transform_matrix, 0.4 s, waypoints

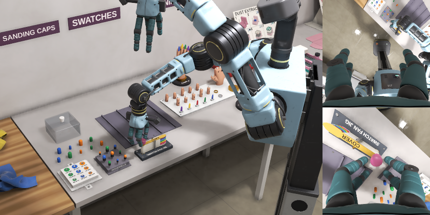R 543 -51 78, 0 1 -100, 8 100 1, 34, tips 18 -25 131, 19 25 131, -19 24 131, -19 -24 131. L 454 142 624, 0 0 -100, 0 -100 0, 112, tips 19 66 131, 19 -66 131, -19 -66 131, -19 66 131. Base. Camera 130 1310 1168, 19 -81 -55, -97 -25 3
right matrix: -0.997 0.077 -0.001 0.543 0.077 0.997 0.005 -0.051 0.001 0.005 -1.000 0.078; gripper: 0.034; thumb: 0.018 -0.025 0.131; index: 0.019 0.025 0.131; middle: -0.019 0.024 0.131; ring: -0.019 -0.024 0.131
left matrix: 1.000 0.000 -0.002 0.454 0.000 -1.000 0.001 0.142 -0.002 -0.001 -1.000 0.624; gripper: 0.112; thumb: 0.019 0.066 0.131; index: 0.019 -0.066 0.131; middle: -0.019 -0.066 0.131; ring: -0.019 0.066 0.131
base: 0.000 0.000 0.000

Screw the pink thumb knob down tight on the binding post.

right matrix: -0.566 -0.824 0.001 0.535 -0.824 0.566 0.002 -0.035 -0.002 0.000 -1.000 0.078; thumb: 0.018 -0.026 0.131; middle: -0.019 0.025 0.131
left matrix: 1.000 0.000 -0.001 0.454 0.000 -1.000 0.001 0.142 -0.001 -0.001 -1.000 0.624
base: -0.001 0.000 0.000
